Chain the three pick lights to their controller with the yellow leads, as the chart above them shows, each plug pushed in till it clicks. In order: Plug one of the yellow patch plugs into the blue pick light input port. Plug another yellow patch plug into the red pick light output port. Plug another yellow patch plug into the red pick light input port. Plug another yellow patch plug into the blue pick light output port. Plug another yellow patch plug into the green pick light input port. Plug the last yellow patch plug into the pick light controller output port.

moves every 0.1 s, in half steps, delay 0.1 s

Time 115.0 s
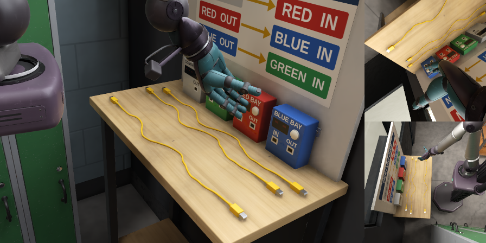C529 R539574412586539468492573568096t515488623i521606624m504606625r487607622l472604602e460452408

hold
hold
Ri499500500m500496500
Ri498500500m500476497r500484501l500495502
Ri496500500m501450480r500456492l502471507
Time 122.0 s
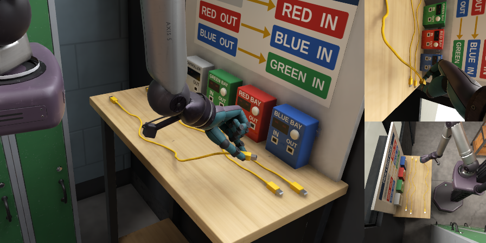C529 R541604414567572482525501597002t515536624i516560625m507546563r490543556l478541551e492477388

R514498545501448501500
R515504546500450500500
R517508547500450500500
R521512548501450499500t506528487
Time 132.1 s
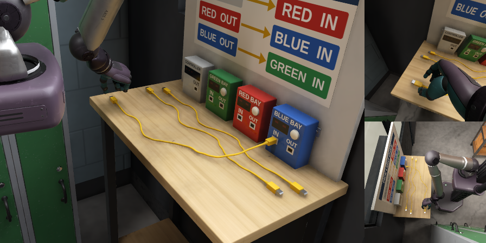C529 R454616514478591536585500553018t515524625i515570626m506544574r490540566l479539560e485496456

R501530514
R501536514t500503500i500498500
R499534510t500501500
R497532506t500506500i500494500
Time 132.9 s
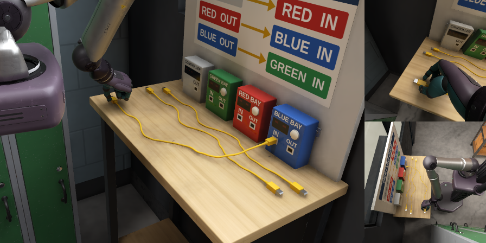C529 R455624517478591536585500553009t515530625i515565626m506544574r490540566l479539560e486505460

hold
Rt501512496i502488496m500500499r500500499l500500499
Rt502523490i504478490m500500497r500500497l500500497
Rt503531485i505470485l501500497
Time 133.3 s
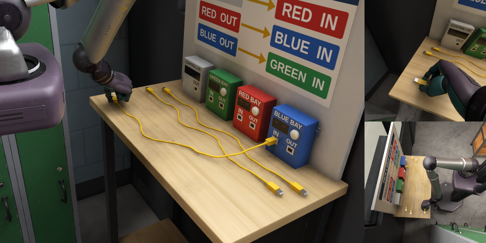C529 R455625517478591536585500553004t516534625i516560626m506544574r490540566l479539560e486506461

Rm500500497r500500497
Rt506530487m500500497r500500497l501501497
Rm500500497r500500497
R501488496m500500497r500500497l500500498
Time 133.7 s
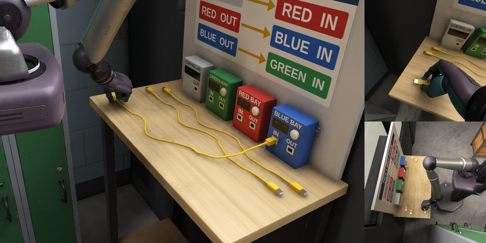C529 R455626517478591536585500553002t513535624i517559625m506544570r490540562l479539556e486506461

R504470493m500500497r500500497l500500498
R516450482501504501500
R531436469501512501500t508530486m500500497r500501498l500501498
R547432454500522500500
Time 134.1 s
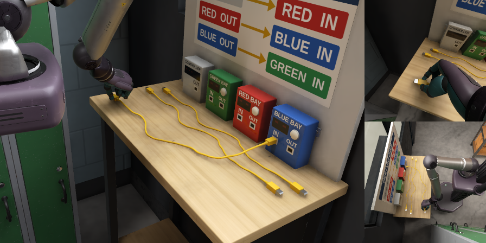C529 R456622517478591536585500552002t513535624i517559625m506544566r491540559l479540553e486502459

R563434441500534500500
R571444432500542500500m500501498r499501499l500501499
R577454429500548500500
R576464431500550500500e506464454
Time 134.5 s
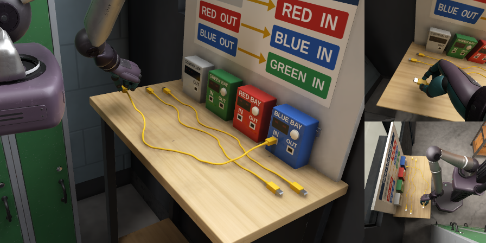C529 R464612510483590539591500540002t515535624i517559625m506544564r491541558l479540552e486490450

R576472434500550500500r500501499l500501500e506472460
R573478437500550500500e507478466
R570480439499550499500e505480470
R569484441499550499500e503484473
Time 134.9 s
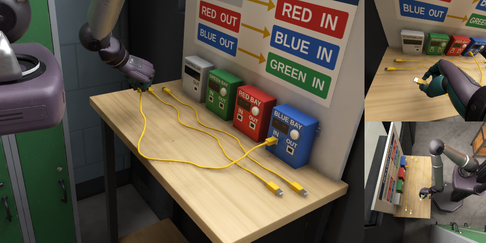C529 R477606499494590542599500513002t516535624i517559625m506545563r490542556l478542551e487484442

R568486442499550499500
R570490442500552500500
R569492444500550500500
R571496445500550500500
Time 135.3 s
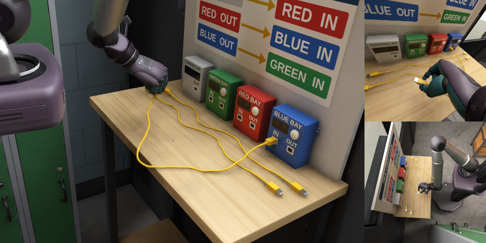C529 R491604488508591542598500480002t516535624i517559625m506545563r490542556l478542551e488482438

R572498446500550500500
R575500443500550500500
R578502443499550499500
R580504443499550499500e521512476
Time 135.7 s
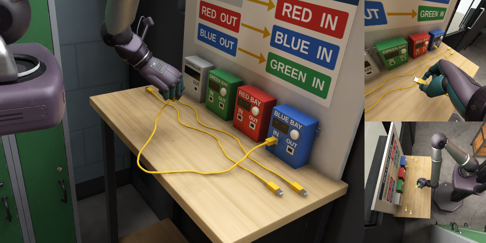C529 R504603479520591538588501453002t516535624i517559625m506545563r490542556l478542551e490481434

R585508444499552499500
R593514444500550500500
R605522443500550500500
R610530446500542500500
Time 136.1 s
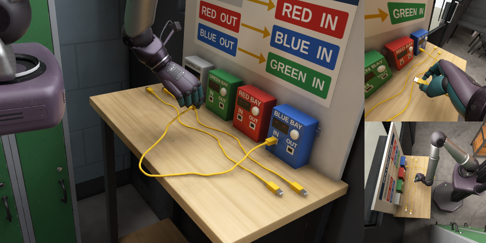C529 R518605470530591530571500429002t517535624i517559625m506545563r490542556l478542551e493483430

R612538456500530500500
R604540467501518499500
R591540485
R574534499
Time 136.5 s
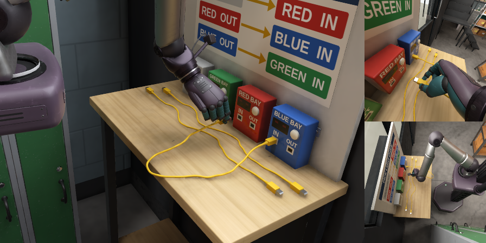C529 R537611462535591523555500416002t517535624i517559625m506545563r490542556l478542551e499490426

R556526513
R537516512
R519508509
hold
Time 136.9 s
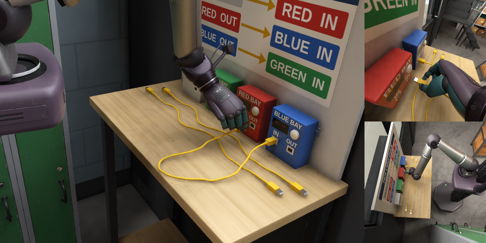C529 R548616463536590523554500416002t517535624i517559625m506545563r490542556l478542551e502496427

hold
R499498499
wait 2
R504498504
R509498508
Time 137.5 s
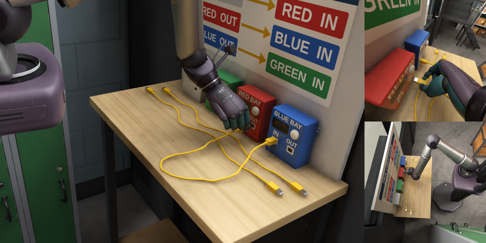C529 R549616463536590523554500416002t517535624i517559625m506545563r490542556l478542551e502497427

R512500511500502500500
R513500509
R512498508
R510498507
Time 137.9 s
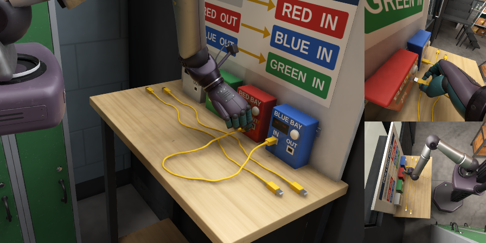C529 R551617465536590523553500415002t517535624i517559625m506545563r490542556l478542551e503498428

hold
hold
hold
R506498505t506531486i506469485r500501499
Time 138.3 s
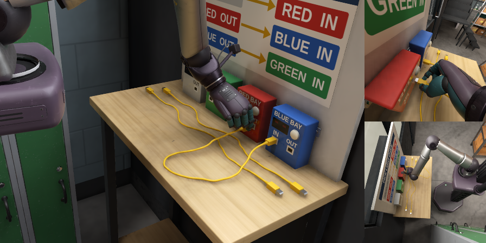C529 R552616466536590523553500415002t516535624i516559625m506545563r490542556l478542551e503499428

R511498512
R514498518t506532485i506469484
R514500518
R518498519
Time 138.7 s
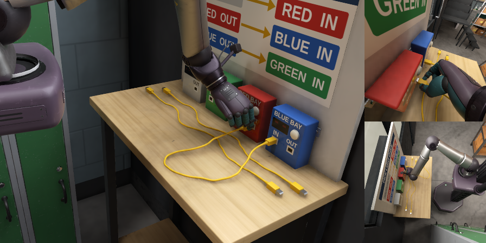C529 R553616467536591522553500415002t516535624i516560625m506545563r490543556l478542551e503499429

R520500520
R520500520t504531485i506467483
hold
R512500516
